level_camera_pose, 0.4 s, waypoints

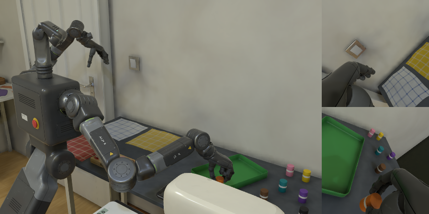R 234 711 1088, 0 100 0, 97 0 23, 24, tips 15 26 124, 24 64 125, 6 67 125, -10 43 56, -22 42 51. L -348 386 1731, 0 100 0, -75 0 -67, 96, tips 15 12 123, 21 -106 124, 4 -106 125, -13 -107 122, -28 -104 102. Base. Camera 831, 0 35 94, 100 0 0
R559678522500600500597500523024t500500500i500500500m500500500r500500500l500500500 L413597683500600500425500433096t500500500i500500500m500500500r500500500l500500500 B500500500

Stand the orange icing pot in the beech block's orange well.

R540676551500600500577500564009t501516496i499492497m500492497
